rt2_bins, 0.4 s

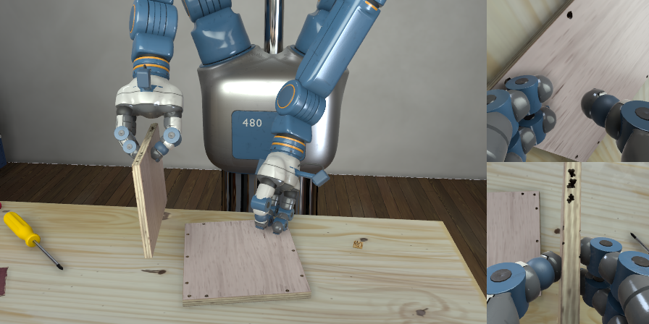R 592 -174 188, 56 5 -83, 10 -99 1, 6, tips 0 -14 115, 15 15 117, -15 15 117. L 545 17 43, 52 -24 -82, 75 -33 58, 20, tips 0 22 116, 15 -21 118, -15 -21 117. Camera 1284 49 468, -91 -9 -39, -10 100 0

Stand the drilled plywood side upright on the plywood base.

0 136 199 132 124 128 138 255 128 129 127 128 127 128 128 127 128 128 128 128 128 128 128 201 128 128 128 128 128 128 128 128 128
